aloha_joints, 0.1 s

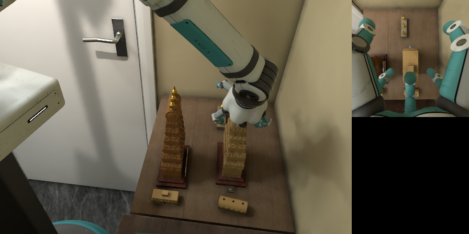R joints -33 49 87 46 44 36, 532 453 209, -14 50 -85, 76 -50 -42, 102, tips 0 -105 136, 96 -31 137, 30 42 147, 12 -17 93, -48 -15 147. Torso joints 781. Base. Camera 623 -163 753, -31 67 -67, 91 42 0
[-0.572, 0.859, 1.516, 0.801, 0.764, 0.632, 0.65, 0.000, -0.105, 0.136, 0.096, -0.031, 0.137, 0.030, 0.042, 0.147, 0.012, -0.017, 0.093, -0.048, -0.015, 0.147, 0.781, 0.000, 0.000, 0.000]

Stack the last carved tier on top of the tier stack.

[-0.572, 0.858, 1.516, 0.801, 0.764, 0.632, 0.69, 0.000, -0.112, 0.132, 0.101, -0.033, 0.135, 0.032, 0.044, 0.146, 0.012, -0.017, 0.093, -0.053, -0.017, 0.146, 0.781, 0.000, 0.000, 0.000]
